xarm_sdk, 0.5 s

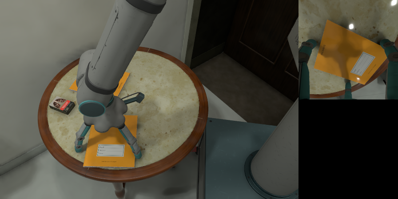R 584 58 527, 0 0 -100, -4 100 0, 184, tips 0 -106 179, 92 53 179, -91 53 179. Camera 404 434 1198, 10 -62 -77, -99 -15 0
arm.set_servo_cartesian([584.4, 57.6, 526.8, 180.0, -0.1, -177.6])
arm.set_gripper_position(850)
arm.move_thumb(0.0, -105.7, 178.9)
arm.move_index(92.1, 52.7, 178.7)
arm.move_middle(-91.3, 52.7, 179.0)

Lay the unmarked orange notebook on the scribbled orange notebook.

arm.set_servo_cartesian([641.4, 111.4, 527.1, 180.1, -0.1, -195.1])
arm.move_thumb(0.0, -105.5, 178.9)
arm.move_index(91.2, 52.7, 179.0)
arm.move_middle(-91.2, 52.7, 179.0)
